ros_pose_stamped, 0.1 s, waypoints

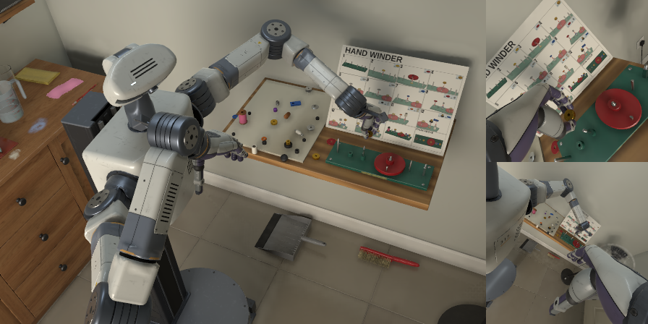R 299 -118 458, -1 0 -100, 18 98 0, 96, tips 15 -12 123, 21 106 124, 4 106 125, -13 107 122, -28 104 102. L 544 494 107, 1 3 -100, -37 -93 -3, 18, tips 15 -29 124, 24 -61 126, 6 -62 125, -10 -43 56, -22 -42 51. Base. Camera 680 -744 1186, -32 64 -70, 93 36 -9
right_pose: {position: {x: 0.2994, y: -0.1177, z: 0.4576}, orientation: {x: -0.093, y: -0.996, z: 0.002, w: 0.003}}
right_gripper: {position: 0.0960}
right_thumb: {thumb_x: 0.0150, thumb_y: -0.0120, thumb_z: 0.1231}
right_index: {index_x: 0.0211, index_y: 0.1056, index_z: 0.1242}
right_middle: {middle_x: 0.0040, middle_y: 0.1063, middle_z: 0.1253}
right_ring: {ring_x: -0.0125, ring_y: 0.1067, ring_z: 0.1216}
right_little: {little_x: -0.0281, little_y: 0.1044, little_z: 0.1022}
left_pose: {position: {x: 0.5440, y: 0.4938, z: 0.1073}, orientation: {x: -0.982, y: 0.187, z: -0.001, w: 0.014}}
left_gripper: {position: 0.0178}
left_thumb: {thumb_x: 0.0152, thumb_y: -0.0288, thumb_z: 0.1240}
left_index: {index_x: 0.0237, index_y: -0.0613, index_z: 0.1258}
left_middle: {middle_x: 0.0058, middle_y: -0.0620, middle_z: 0.1250}
left_ring: {ring_x: -0.0101, ring_y: -0.0426, ring_z: 0.0557}
left_little: {little_x: -0.0220, little_y: -0.0418, little_z: 0.0506}
base: {forward: 0.0000, left: 0.0000, turn_left: 0.000}

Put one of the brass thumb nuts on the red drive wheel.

right_pose: {position: {x: 0.2991, y: -0.1178, z: 0.4582}, orientation: {x: -0.093, y: -0.996, z: 0.001, w: 0.003}}
left_pose: {position: {x: 0.6081, y: 0.4624, z: 0.0901}, orientation: {x: -0.996, y: 0.085, z: -0.002, w: 0.018}}
left_gripper: {position: 0.0035}
left_thumb: {thumb_x: 0.0167, thumb_y: -0.0425, thumb_z: 0.1201}
left_index: {index_x: 0.0223, index_y: -0.0538, index_z: 0.1234}
left_middle: {middle_x: 0.0057, middle_y: -0.0562, middle_z: 0.1228}
left_ring: {ring_x: -0.0101, ring_y: -0.0418, ring_z: 0.0566}
left_little: {little_x: -0.0215, little_y: -0.0414, little_z: 0.0509}
base: {forward: -0.0005, left: 0.0003, turn_left: 0.000}
